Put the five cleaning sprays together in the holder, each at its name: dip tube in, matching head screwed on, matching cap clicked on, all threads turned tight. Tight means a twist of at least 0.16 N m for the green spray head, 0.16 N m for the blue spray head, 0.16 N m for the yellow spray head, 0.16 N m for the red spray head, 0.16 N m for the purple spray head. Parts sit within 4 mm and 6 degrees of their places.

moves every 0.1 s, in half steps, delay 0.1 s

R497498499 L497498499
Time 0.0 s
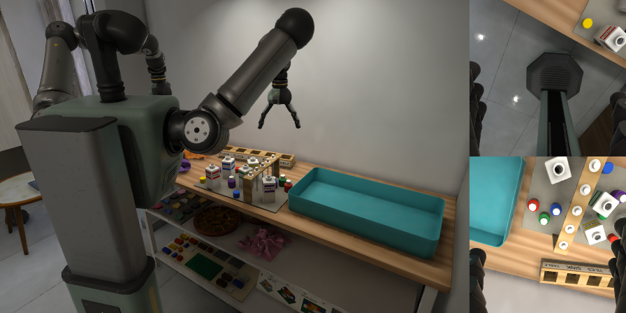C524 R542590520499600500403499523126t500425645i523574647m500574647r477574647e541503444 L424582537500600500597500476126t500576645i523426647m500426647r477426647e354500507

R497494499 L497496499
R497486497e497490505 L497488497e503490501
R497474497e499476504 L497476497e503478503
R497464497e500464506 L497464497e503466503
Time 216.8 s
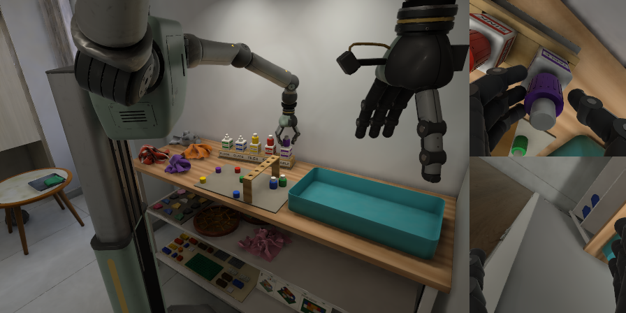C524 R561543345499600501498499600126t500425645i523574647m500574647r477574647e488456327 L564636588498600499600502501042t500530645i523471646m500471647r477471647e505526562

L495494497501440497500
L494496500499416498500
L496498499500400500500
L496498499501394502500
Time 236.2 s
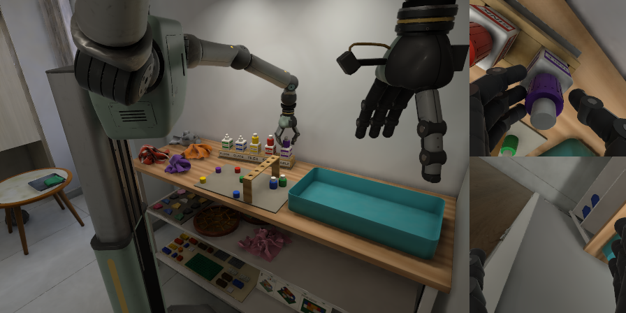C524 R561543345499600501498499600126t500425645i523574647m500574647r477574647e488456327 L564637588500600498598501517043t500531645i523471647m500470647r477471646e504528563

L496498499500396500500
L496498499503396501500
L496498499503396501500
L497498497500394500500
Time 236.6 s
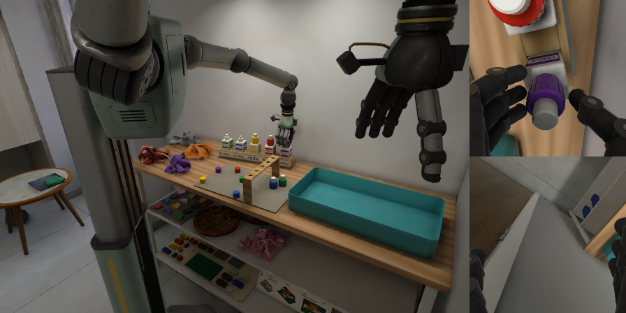C524 R561543345499600501498499600126t500425645i523574647m500574647r477574647e488456327 L564637589500600499553501585043t500531645i523471647m500470647r477471646e503532562

L495498497500394500500
L495498497500396500500
L495498497501396502500
L497496497501394502500
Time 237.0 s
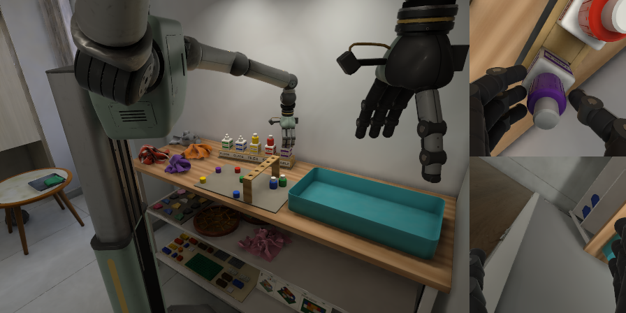C524 R561543345499600501498499600126t500425645i523574647m500574647r477574647e488456327 L564637589500600498487502599043t500531645i523471647m500470647r477471646e502535562

L497496497502396499500
L495498497502396499500
L495498497500396500500
L497498497500396500500
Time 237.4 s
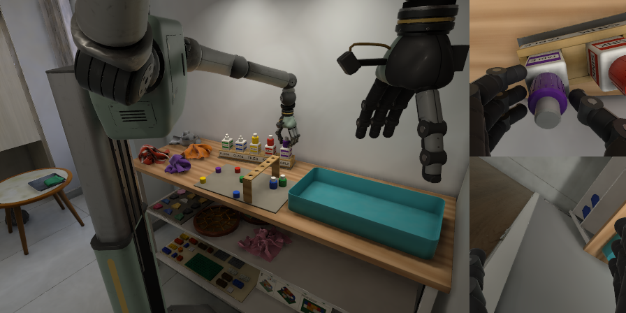C524 R561543345499600501498499600126t500425645i523574647m500574647r477574647e488456327 L564637589500600499415501553043t500531645i523471647m500470647r477471646e501538562

L497498497501396502500
L497498497501396502500
L496496495502394499500e504506499
L495496497502394499500
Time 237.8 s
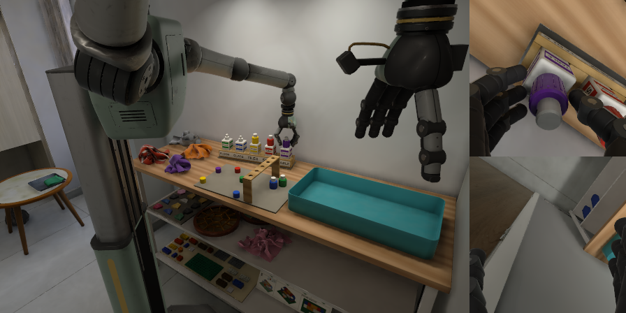C524 R561543345499600501498499600126t500425645i523574647m500574647r477574647e488456327 L564637589500600498401499488043t500531645i523471647m500470647r477471646e502540560

L495496497502396499500
L497498497500398500500t500498500i500503500m500503500r500501501
L497498497501410502500t500494500i500506500m500506500r500504501
L497498497501432502500
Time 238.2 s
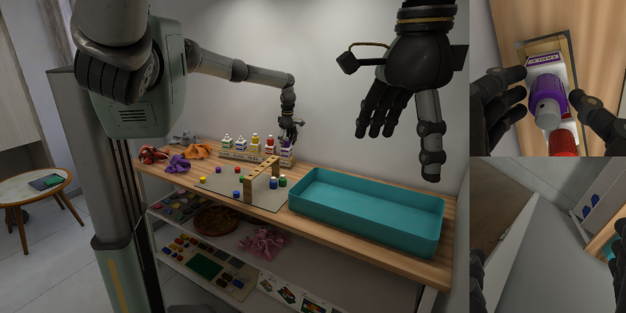C524 R561543345499600501498499600126t500425645i523574647m500574647r477574647e488456327 L564637589500600498445499416041t500531645i523472647m500472647r477471647e502542560

L498498494500462500500t500494500i500506500m500506500r500505500
Lt500498499i500501499m500502499r500502499
L495496497t500490497i500505498m500506498r500506498
L496496499502500499500t500480493i500509497m500512497r500510497
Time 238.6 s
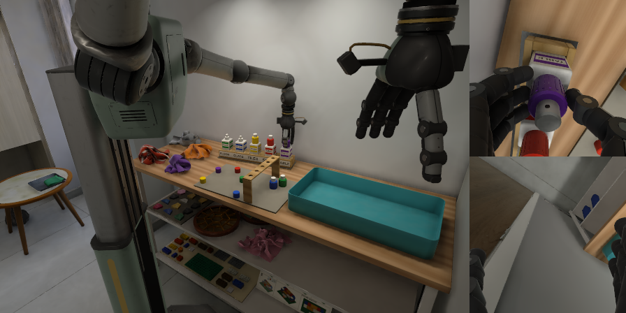C524 R561543345499600501498499600126t500425645i523574647m500574647r477574647e488456327 L564637588500600498467498406033t500526645i523477647m500475647r477476647e502542560

Lt500474489i500513496m500515495r500513496
L497496497500504500500t500478490m500517494
L496498495500530500500t500479491i500508498m500524492r500508498
L494496495499558498500m500527492r500507498
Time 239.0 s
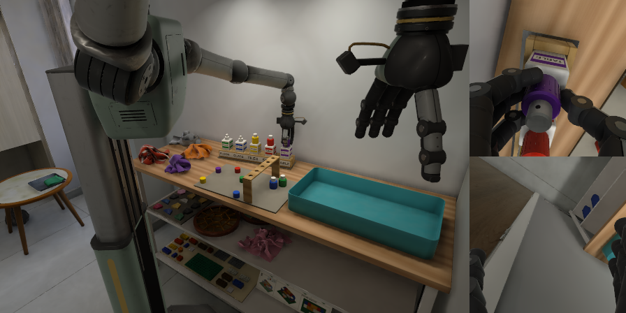C524 R561543345499600501498499600126t500425645i523574647m500574647r477574647e488456327 L564637589500600499463499407029t500519643i523488643m500472647r477485644e501542560

L494496495497584499500
L493496498498602501500
L495496497498610501500
L496496499497610499500
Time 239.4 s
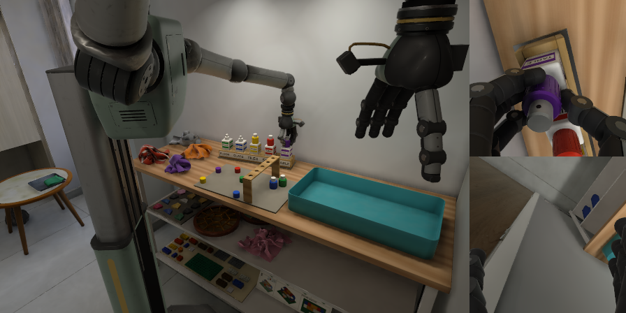C524 R561543345499600501498499600126t500425645i523574647m500574647r477574647e488456327 L564638588500600499414499448029t500519643i523489643m500473647r477487644e501541561

L496496499497612499500e508484499
L496498499500610500500
L496496499500610500500
L496496499500610500500
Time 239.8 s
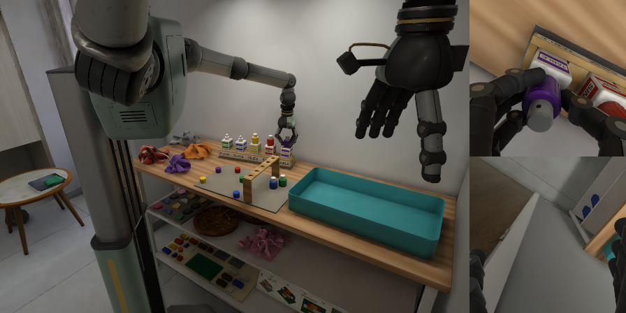C524 R561543345499600501498499600126t500425645i523574647m500574647r477574647e488456327 L564638589500600499404500529029t500519643i523489643m500473647r477487644e501538562

L497498499500610500500
L497498499500610500500
L497496499500612500500
L498496501500610500500
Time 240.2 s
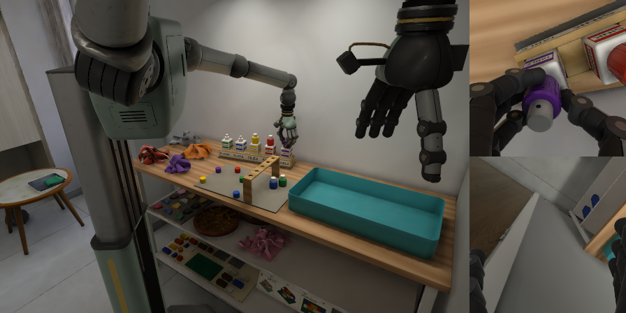C524 R561543345499600501498499600126t500425645i523574647m500574647r477574647e488456327 L564638589500600499455501589029t500519643i523489643m500473647r477487644e501536563

L499496498500612500500
L499498498499612498500
L499498498499612498500
L499496498500608500500e514482491
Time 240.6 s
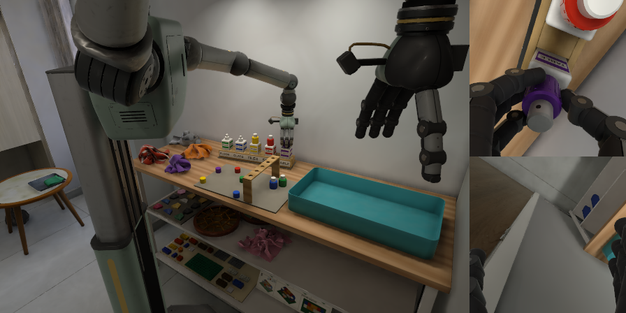C524 R561543345499600501498499600126t500425645i523574647m500574647r477574647e488456327 L564638589500600498536502593029t500519643i523489643m500473647r477487644e502533563

L499496496500600500500
L499496496500588500500t500480492m500527491r500502500
L496496495500568500500
L496496495501548497500t500479492i500506498m500530490r500497502
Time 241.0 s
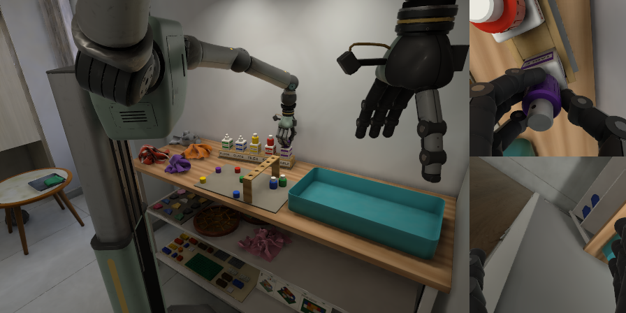C524 R561543345499600501498499600126t500425645i523574647m500574647r477574647e488456327 L565638589499600498587502549029t500519643i523488644m500472648r477492642e504530562

L495498497501526497500i500508497m500530489
L495498497
hold
hold
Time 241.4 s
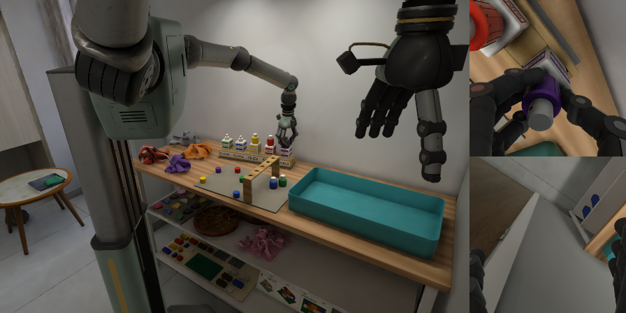C524 R561543345499600501498499600126t500425645i523574647m500574647r477574647e488456327 L565638589500600499593500536028t500518644i523489644m500472648r477493642e503529563

Lt500489496i500504499m500516496r500497501
Lt500501500i500499500m500501500r500500499
Lm500499500r500499500
Lt500501500i500498500
Lm500500499r500497501
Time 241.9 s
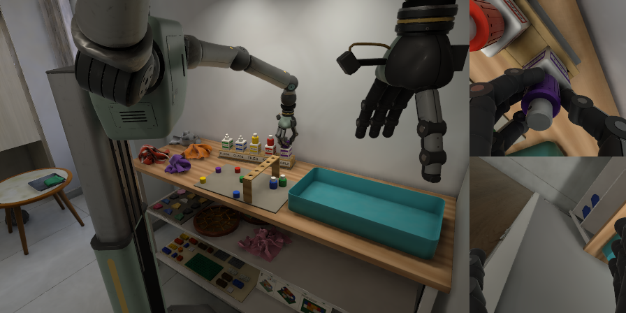C524 R561543345499600501498499600126t500425645i523574647m500574647r477574647e488456327 L564638589500600499594500535033t500520644i523487644m500470648r477494642e503529563

Lt500501500i500498500m500500499
Lt500505500i500494500m500497499r500492501
Lt500510500i500485501m500494499r500480503
Lt500510501i500481502m500494499r500475504
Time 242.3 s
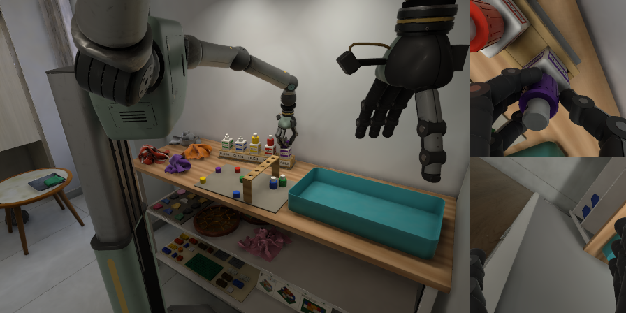C524 R561543345499600501498499600126t500425645i523574647m500574647r477574647e488456327 L564638589500600499594500535040t500524644i523482644m500466647r477489642e503529563

Li500481502r500471504
Li500488502m500500499r500481503
L497496499i500499501m500503500r500496501
L497488499t500502500i500504500m500504500r500504500
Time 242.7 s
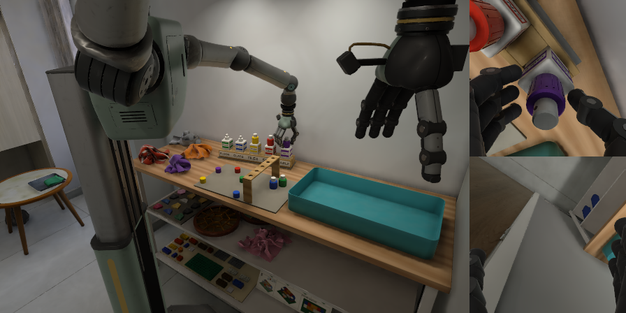C524 R561543345499600501498499600126t500425645i523574647m500574647r477574647e488456327 L564638589500600499594500535049t500530645i523465647m500463646r477464647e503529563

L497472499i500505500m500504500r500506500
L497456499500496500500t500501500m500504500r500504500
L497450497501486502500m500504500
L495458485501478504500t500501500i500499500m500502500
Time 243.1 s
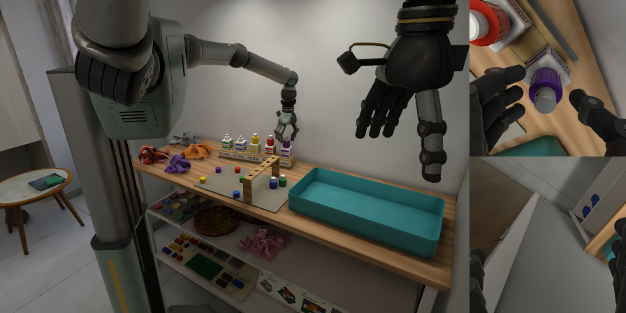C524 R561543345499600501498499600126t500425645i523574647m500574647r477574647e488456327 L564631589500600499593500537047t500531645i523470646m500467646r477469647e502526565

L492478463501472504500i500499500r500499500
L493494444501468504500r500499500
L490498436501466504500
L490498434501464504500
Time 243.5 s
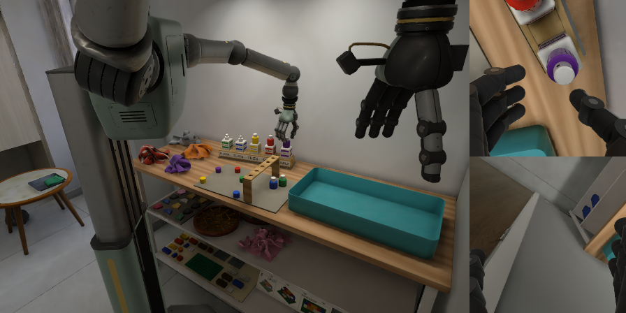C524 R561543345499600501498499600126t500425645i523574647m500574647r477574647e488456327 L563628579497600500581503559046t500532645i523469646m500469647r477469647e499523567

L487498433503462503500
L487498433503462503500
L489498432503462503500
L489498432503462503500
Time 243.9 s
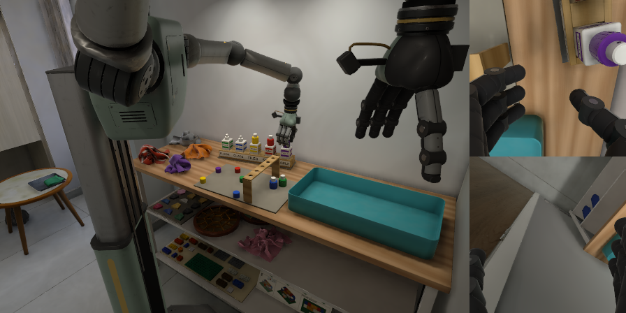C524 R561543345499600501498499600126t500425645i523574647m500574647r477574647e488456327 L561627566495600501563503577046t500532645i523469646m500469647r477469647e498524567

L490500434503462503500
L490502434503462503500e522504485
L489504432503462503500e524502482
L490508436503462503500e525500480
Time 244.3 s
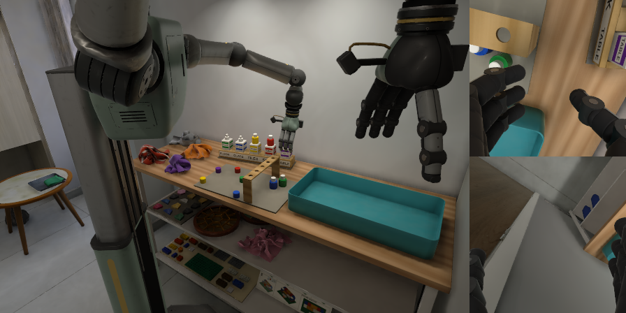C524 R561543345499600501498499600126t500425645i523574647m500574647r477574647e488456327 L559628550491600501536502593046t500532645i523469646m500469647r477469647e501525565

L488514437503462503500e528504476
L487520439505462503500
L484528444505462503500
L483540453506462505500
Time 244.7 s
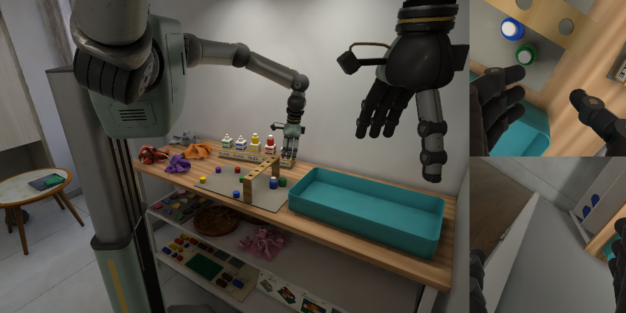C524 R561543344499600501498499600126t500425645i523574647m500574647r477574647e488456327 L557633537488599502508499600046t500532645i523469646m500469647r477469647e505527561

L484548461505462503500
L486550475507466502500
L487548485507470502500
L489542493504474501500
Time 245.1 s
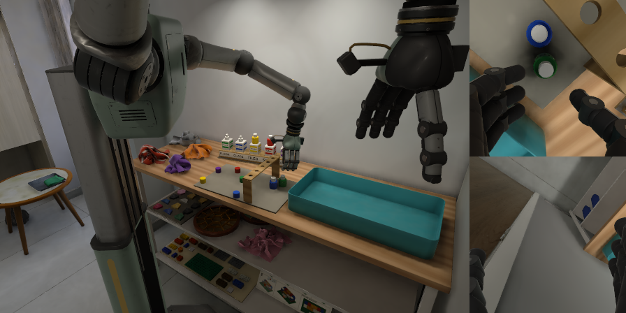C524 R561543344499600501498499600126t500425645i523574647m500574647r477574647e488456327 L554642531485599503485495599046t500532645i523469646m500469647r477469647e508533558

L491530499502480499500
L494516502502490499500
L496506501500496500500
hold
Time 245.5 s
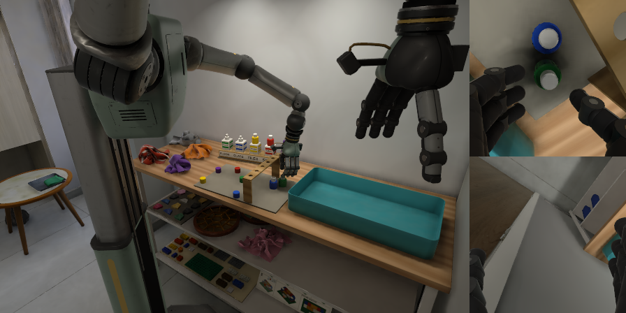C524 R561543344499600501498499600126t500425645i523574647m500574647r477574647e488456327 L553648531484599503473493596046t500532645i523469646m500469647r477469647e508537555

L498498501500500500500
hold
L496506499
L494520500502502499500
L492536502
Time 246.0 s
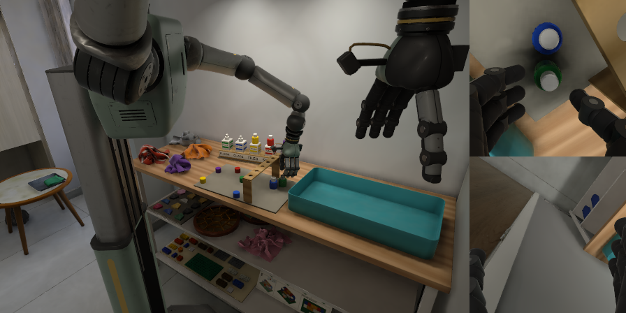C524 R561543344499600501498499600126t500425645i523574647m500574647r477574647e488456327 L553650531484599504474492596046t500532645i523469646m500469647r477469647e509539555

L490550503
L489550504
L490540501
L494524500
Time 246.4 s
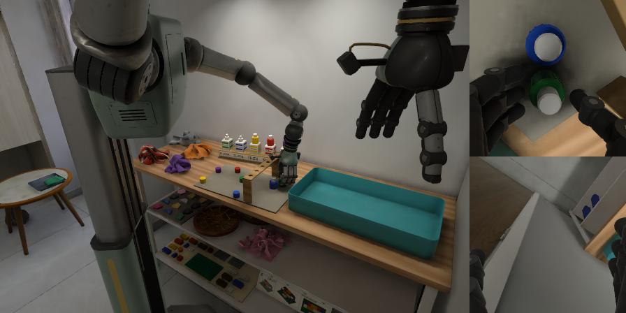C524 R561543344499600501498499600126t500425645i523574647m500574647r477574647e488456327 L552660532484599504474492596046t500532645i523469646m500469647r477469647e509543552

hold
L498500501
L498498501t500498500i500502500m500502500r500502500
Lt500495500i500505500m500505500r500505500
Lm500508500r500509500
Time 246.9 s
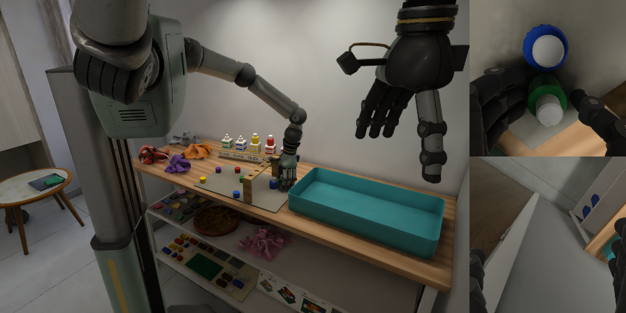C524 R561543344499600501498499600126t500425645i523574647m500574647r477574647e488456327 L551662532484599504474492596046t500532645i523469646m500469647r477469647e509545551

Lt500495500i500505500m500505500r500505500
Lt500495500i500505500m500505500r500505500
Lt500495500i500505500m500504500r500504500
Lt500498500i500501500m500501500r500501500
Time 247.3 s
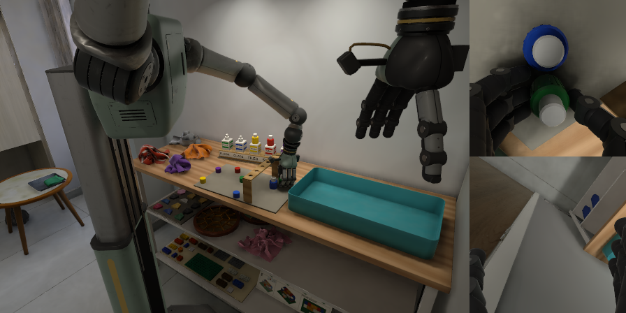C524 R561543344499600501498499600126t500425645i523574647m500574647r477574647e488456327 L551662532484599504474492596034t500527645i523475646m500475647r477476647e509545551

Lt500492498i500502499m500504499r500503499
Lt500487495i500504498m500508497r500505498
Lt500485494i500506498m500509497r500506498
Lt500486495i500507499m500512497r500507498
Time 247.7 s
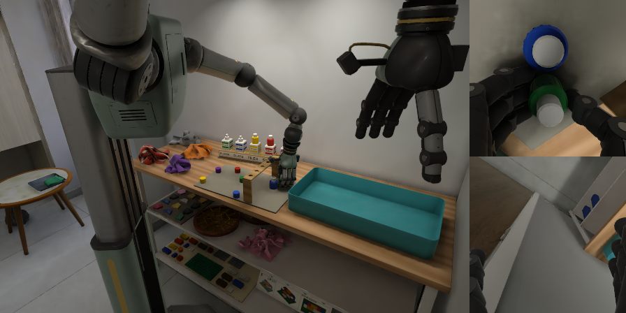C524 R561543344499600501498499600126t500425645i523574647m500574647r477574647e488456327 L551662532484599504474492596031t500524645i523478646m500475647r477479646e509545551

Lm500514496
Lt500490497m500516496
Lt500490497m500517496r500502500
hold
